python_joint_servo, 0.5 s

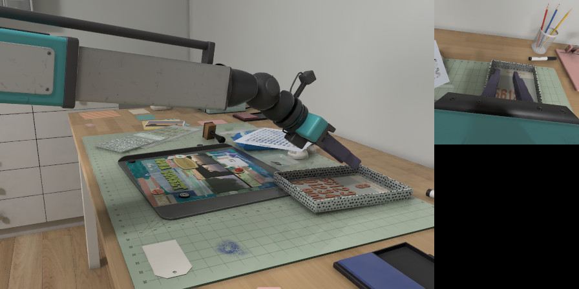R joints -55 81 239 -22 -31 -152, 646 753 68, 61 53 -60, 65 -76 0, 36. Torso joints 574. Camera 698 -136 336, -37 89 -27, 93 38 0
arm.servo_j([-0.954, 1.418, 0.239, -0.384, -0.534, -2.660])
arm.gripper.move(0.036)
torso.move(0.574)

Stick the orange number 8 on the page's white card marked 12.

arm.servo_j([-0.897, 1.368, 0.256, -0.303, -0.455, -2.771])
